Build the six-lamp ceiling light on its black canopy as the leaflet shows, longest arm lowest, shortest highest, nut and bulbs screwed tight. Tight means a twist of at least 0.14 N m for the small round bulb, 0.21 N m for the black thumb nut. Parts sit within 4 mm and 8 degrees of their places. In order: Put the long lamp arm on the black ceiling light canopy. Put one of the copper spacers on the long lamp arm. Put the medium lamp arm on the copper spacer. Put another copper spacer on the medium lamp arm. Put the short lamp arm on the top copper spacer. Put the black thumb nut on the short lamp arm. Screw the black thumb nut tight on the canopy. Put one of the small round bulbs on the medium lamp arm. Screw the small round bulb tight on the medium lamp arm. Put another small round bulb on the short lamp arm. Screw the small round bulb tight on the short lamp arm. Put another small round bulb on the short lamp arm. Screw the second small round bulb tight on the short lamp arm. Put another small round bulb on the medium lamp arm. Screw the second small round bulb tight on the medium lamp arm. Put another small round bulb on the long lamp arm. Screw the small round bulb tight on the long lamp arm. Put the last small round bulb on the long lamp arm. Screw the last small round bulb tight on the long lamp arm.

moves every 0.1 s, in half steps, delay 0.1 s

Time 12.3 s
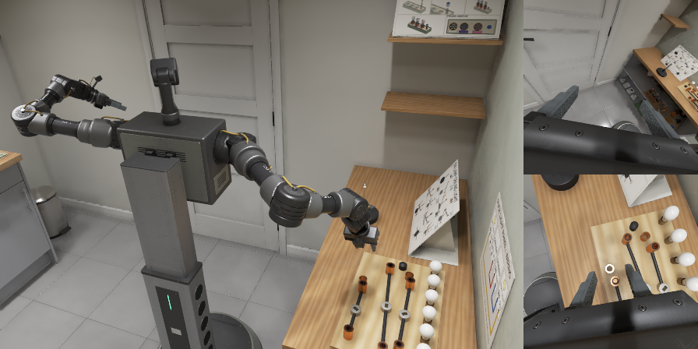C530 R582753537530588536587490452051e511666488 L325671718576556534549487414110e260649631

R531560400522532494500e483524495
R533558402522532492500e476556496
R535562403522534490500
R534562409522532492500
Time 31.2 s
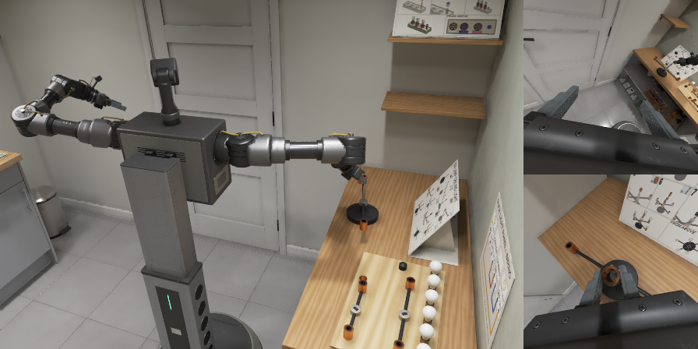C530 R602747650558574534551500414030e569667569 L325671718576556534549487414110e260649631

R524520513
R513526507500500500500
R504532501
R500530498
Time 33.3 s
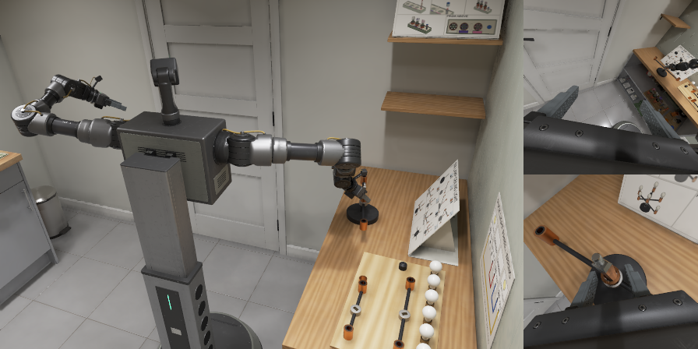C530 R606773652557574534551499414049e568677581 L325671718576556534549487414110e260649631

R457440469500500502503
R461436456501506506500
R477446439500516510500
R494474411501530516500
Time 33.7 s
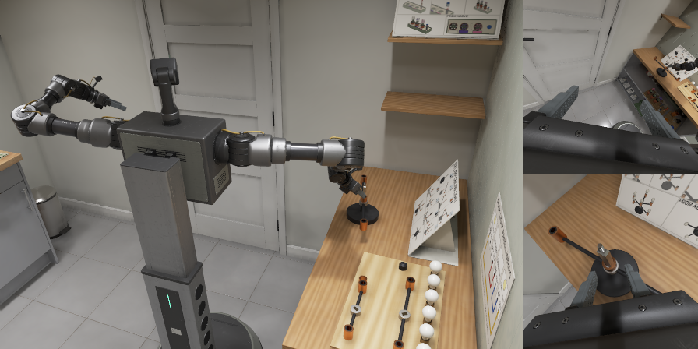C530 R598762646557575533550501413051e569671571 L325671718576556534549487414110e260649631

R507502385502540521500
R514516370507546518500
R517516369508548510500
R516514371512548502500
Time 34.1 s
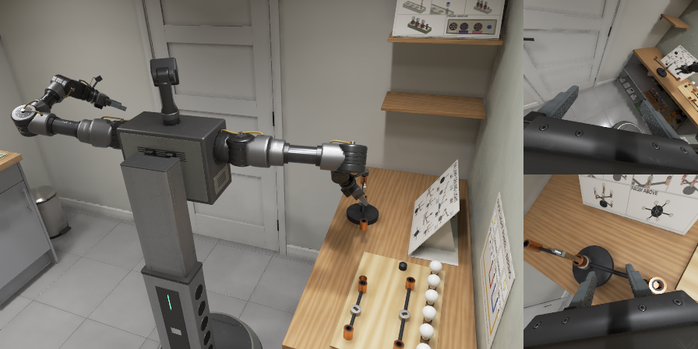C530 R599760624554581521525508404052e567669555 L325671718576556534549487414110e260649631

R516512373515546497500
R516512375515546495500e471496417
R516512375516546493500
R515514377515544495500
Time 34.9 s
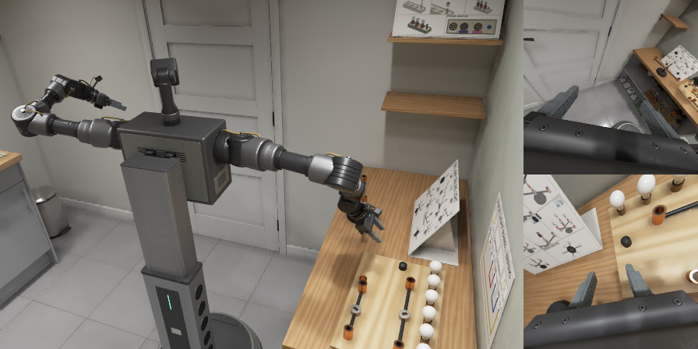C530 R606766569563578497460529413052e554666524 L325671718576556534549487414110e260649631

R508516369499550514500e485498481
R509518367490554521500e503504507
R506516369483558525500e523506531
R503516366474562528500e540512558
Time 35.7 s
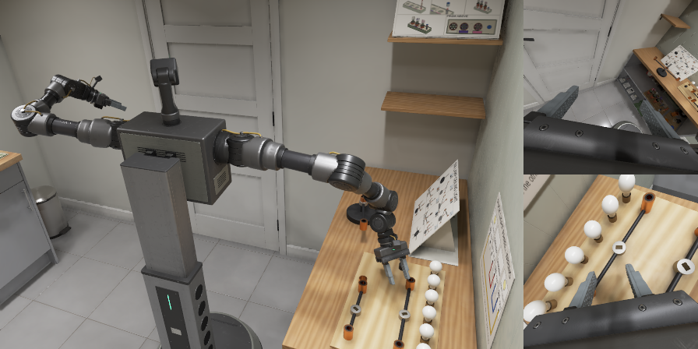C530 R609772513520581445405502469052e560668535 L325671718576556534549487414110e260649631

R504530458488516500500e516546568
R501528482494506499500
R498518491
R500508500
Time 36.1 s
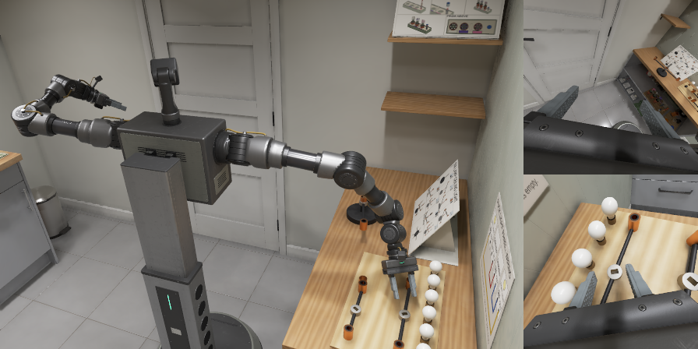C530 R609777501509574434401499486052e565676550 L325671718576556534549487414110e260649631

hold
hold
hold
hold
R499508496
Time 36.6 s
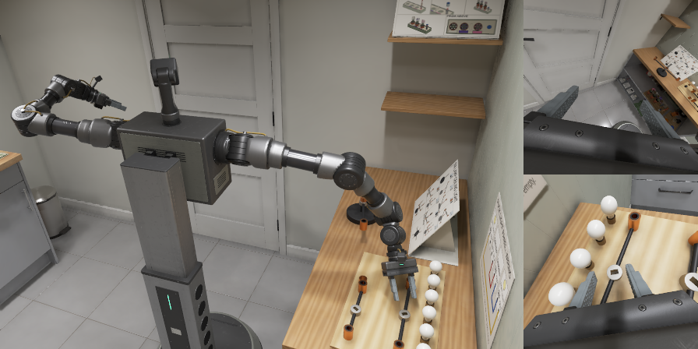C530 R609778501509574434401500486052e565677551 L325671718576556534549487414110e260649631

R498520487
R500538480e494536511
R501552476502500500500e490556508
R500560480e487568514
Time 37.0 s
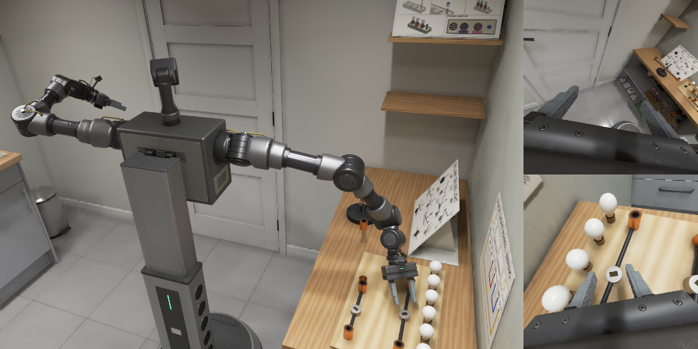C530 R609782499509574434401500486052e565681553 L325671718576556534549487414110e260649631

R500558490
R500542498
R500520500
hold
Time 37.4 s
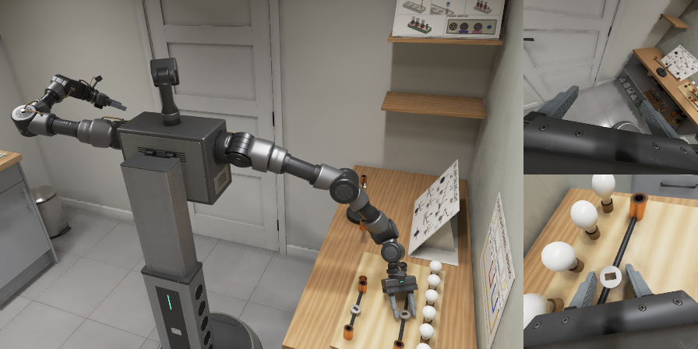C530 R609794496509575434401499486052e562695556 L325671718576556534549487414110e260649631

hold
hold
R500500500500500498476
hold
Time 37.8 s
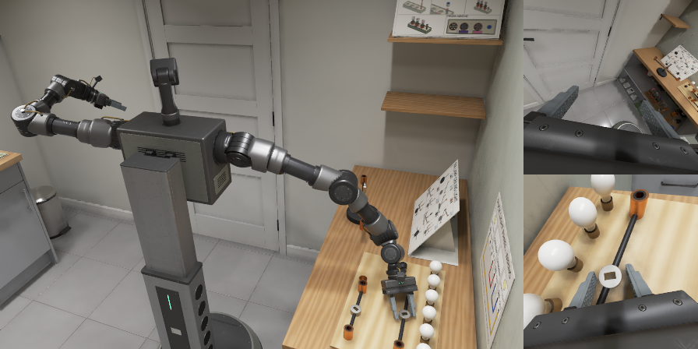C530 R609794496509575434401499486052e562696556 L325671718576556534549487414110e260649631

hold
hold
hold
hold
R500488500
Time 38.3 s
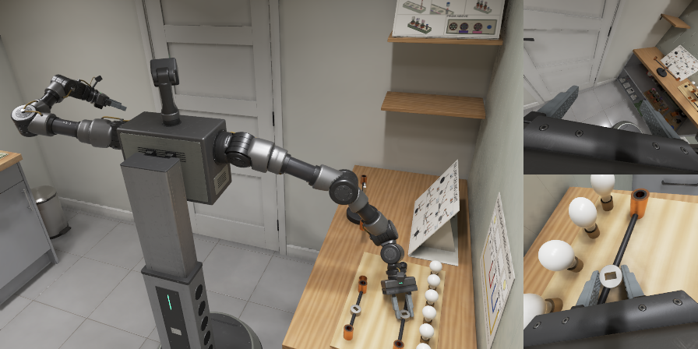C530 R609794496510575434401500486037e562695556 L325671718576556534549487414110e260649631

R500470502
R501440504500498500500
R499420516500496500500
R495422550500488500500
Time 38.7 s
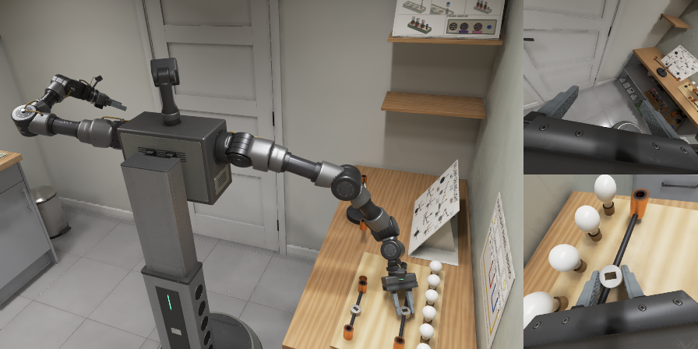C530 R609788497510575434401500485037e564688553 L325671718576556534549487414110e260649631

R490442586500482500500
R492458608500476500500
R492468617500474502500
R493472621500472502500
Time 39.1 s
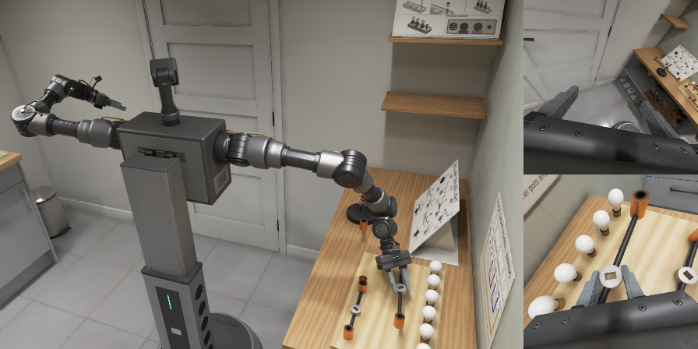C530 R608775512518575436404500473037e564671545 L325671718576556534549487414110e260649631

R491472621500472500500
R491472621500472500500
R491472621500472500500
R491472621500472500500
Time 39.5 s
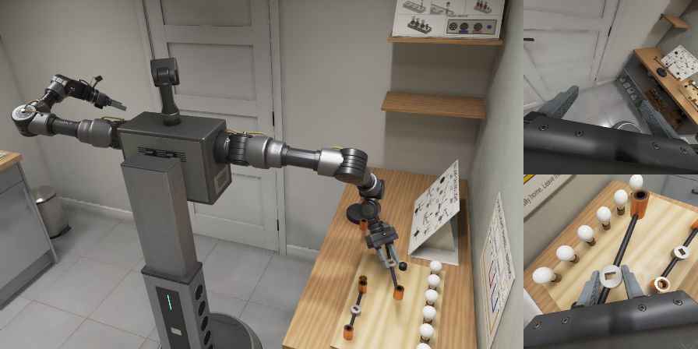C530 R606769537531575441412500453037e565669546 L325671718576556534549487414110e260649631

R490476616500474500500
R492482588500482500500
R495488558500488500500e509502530
R496490540500490500500e508486532 Le500496498
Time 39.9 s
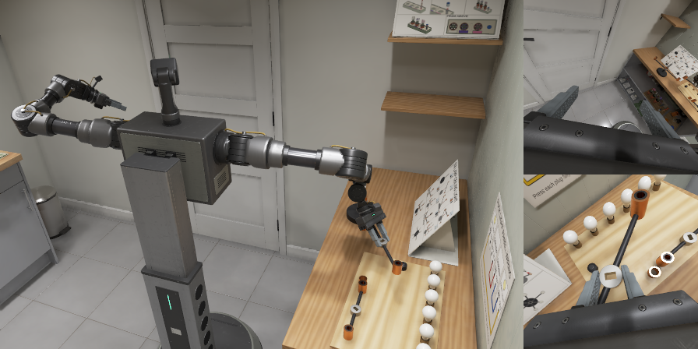C530 R604764561541575448422499438037e567672554 L325671718576556534549487414110e260649631

R497490538500490498500e510482532
R496488540500490498500e510482534
R495486546500490500500e508484534
R494482572500484500500e508482554
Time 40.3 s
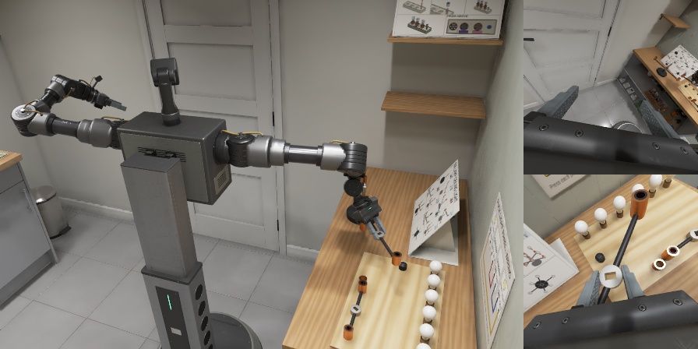C530 R603762569545575451426500432037e568669560 L325671718576556534549487414110e260649631

R491476602500478500500e509474579
R490472618500474500500e505470593
R487470624500472500500e499470591
R487470622500472500500e496476587
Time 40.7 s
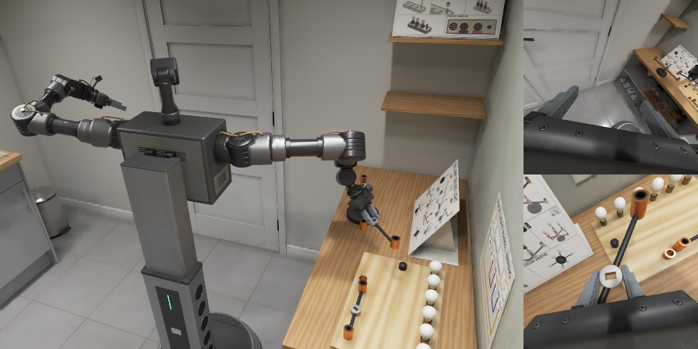C530 R602758588552575458437500422037e569664575 L325671718576556534549487414110e260648631

R487470622500472500500e491474582
R488472620500472500500
R489472622500472500500
R487472622500472500500
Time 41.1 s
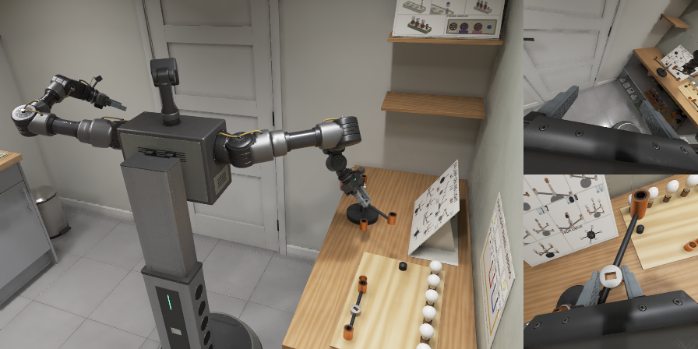C530 R599752614559575470455500411037e568659593 L325671718576556534549487414110e260649631

R487470622502472500500
R487470622502472500500e478482565
R488474616500474500500e474478564
R495492580500480500500
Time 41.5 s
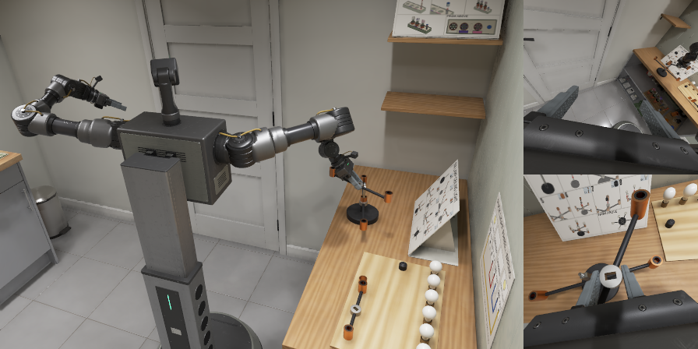C530 R596746640564575483474500403037e563656608 L325671718576556534549487414110e260649631

R506512542
R512516512502496498500
R510508502
R505502497
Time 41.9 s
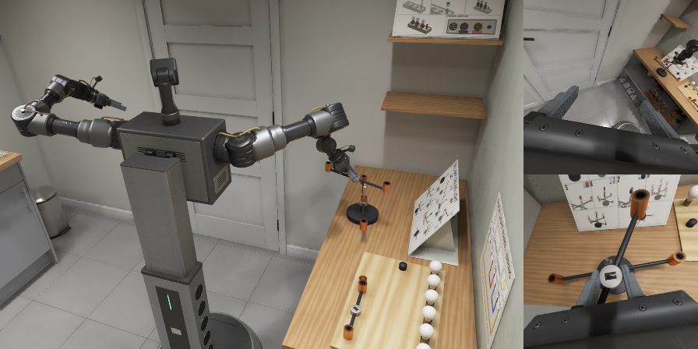C530 R597747652565575489483500401037e560656615 L325671718576556534549487414110e260649631

hold
hold
hold
hold
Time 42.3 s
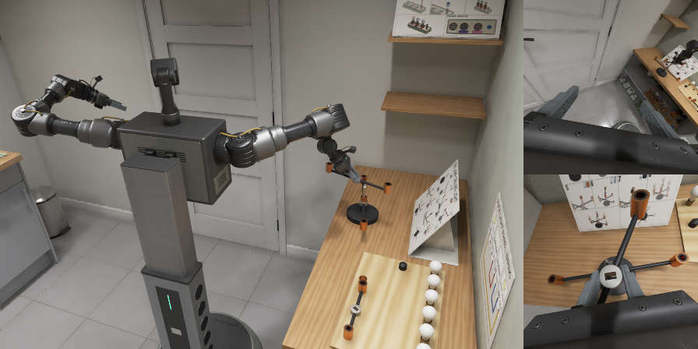C530 R597747652565575489483500401037e561656614 L325671718576556534549487414110e260649631

hold
R506498499
R514498499
R527498499
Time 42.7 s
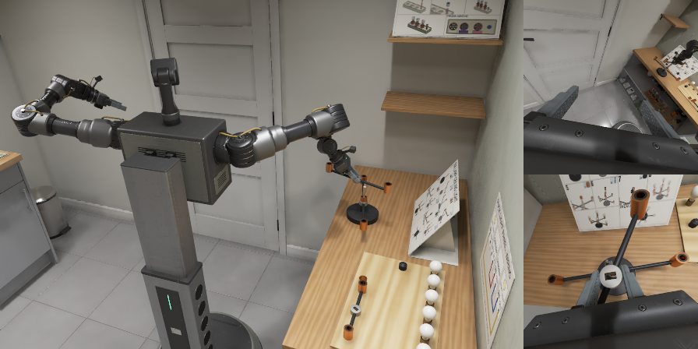C530 R598747652565575489483500401037e561656614 L325671718576556534549487414110e260649631

R537500499
R539508499
R531520498e506526489
R516528499e505532497
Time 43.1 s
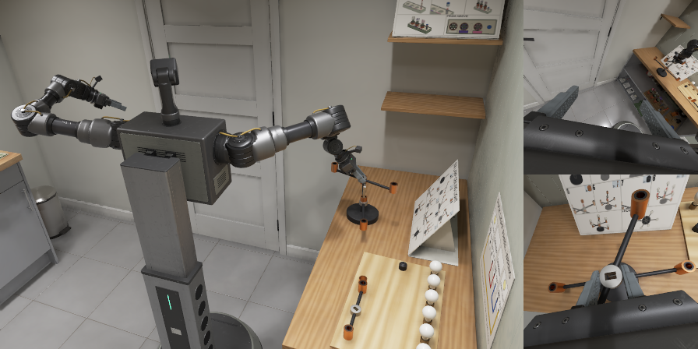C530 R605748652565575489483500401037e561657613 L325671718576556534549487414110e260649631

R504530499
R498526502
R496526501e500524502 Le500498500
R498536500e500536502 Le500496500
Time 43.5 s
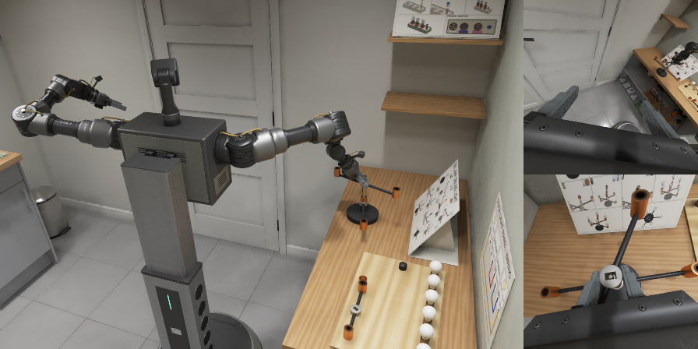C530 R607754651565575489483500401037e562663613 L325671718576556534549487414110e260649631

R498550500e497540504
R500552500e495542505
R500546500e496542501
R498530500
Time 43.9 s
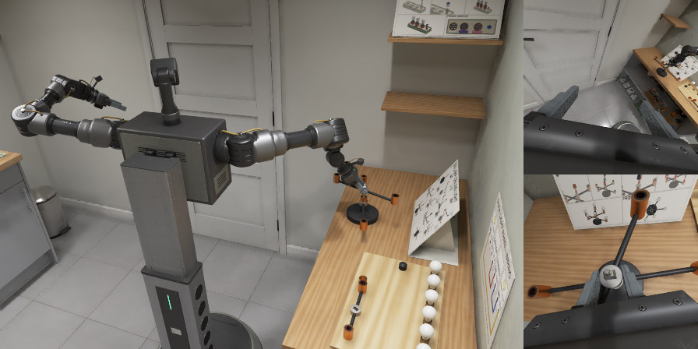C530 R607764652565575489483500401037e561671613 L325671718576556534549487414110e260648631

R498516500500500500514
hold
hold
hold
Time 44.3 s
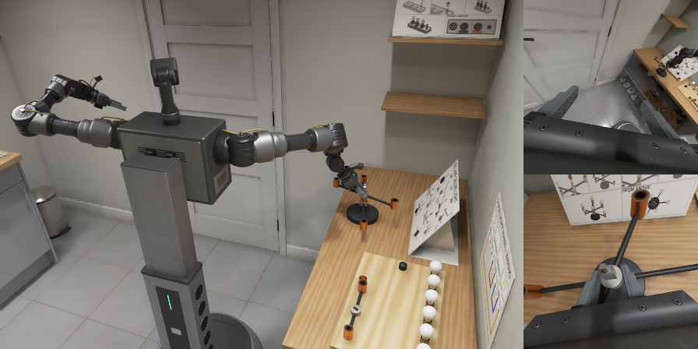C530 R607768652565575489483500401041e561675614 L325671718576556534549487414110e260648631

hold
hold
R492490500
R479476502
R460454507
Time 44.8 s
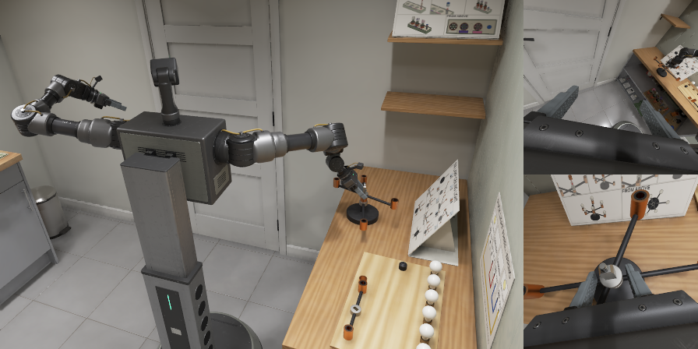C530 R606767652565575489483500401051e561675614 L325671718576556534549487414110e260648631

R447442502502502500497
R447454468509508506500
R459480425517518509500e530474426
R477506394526522511500e536482387
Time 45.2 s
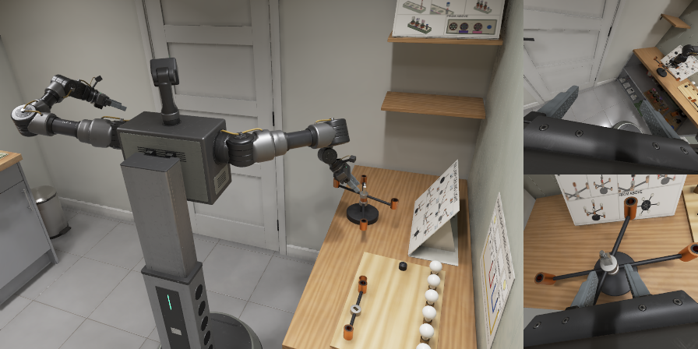C530 R596758650564576490481503402048e563669610 L324671718576556534549487414110e260648631

R486520379534524513500
R489526376539524509500
R491524376540526505500
R495522375532528502500
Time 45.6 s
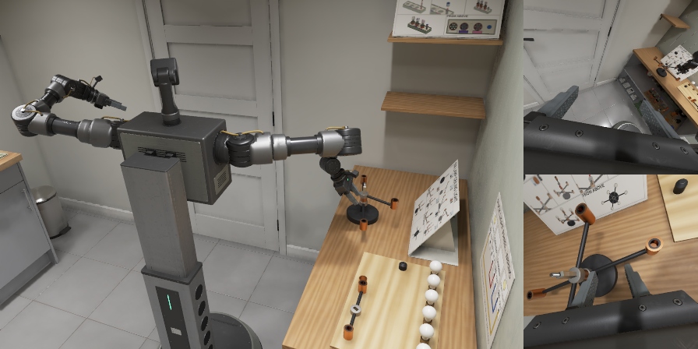C530 R593760627557582499465523409048e569667581 L325671718576556534549487414110e260649631

R497520373522530500500
R496520373507532503500
R494522369493536507500
R491522366479542512500
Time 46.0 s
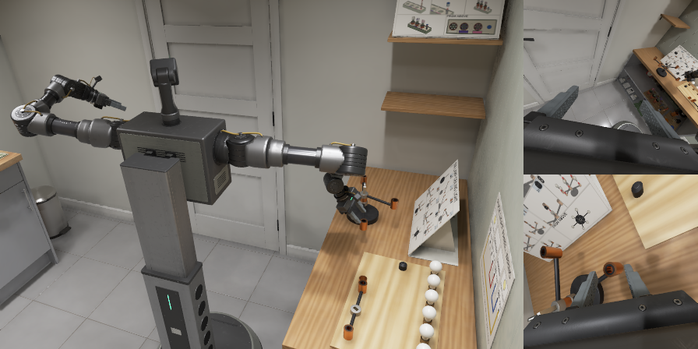C530 R592765600556583500446536424048e566669551 L325671718576556534549487414110e260649631

R483522362471546515500
R475520365466546518500
R469520364464546520500
R464518365466546518500
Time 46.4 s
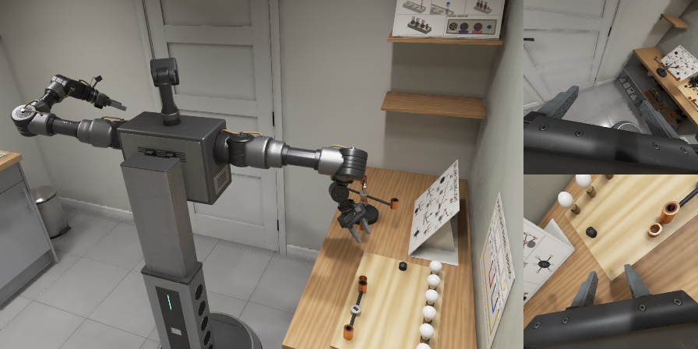C530 R588769571543585469422518440048e565669549 L325671718576556534549487414110e260649631

R464518377473542511500
R476526414482528507500
R489534453491514502500
R497528483
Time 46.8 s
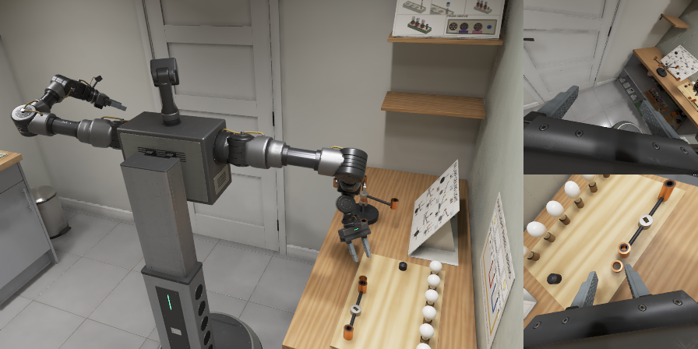C530 R582774546523580444407501463048e566671549 L325671718576556534549487414110e260648631

R499516496
hold
hold
hold
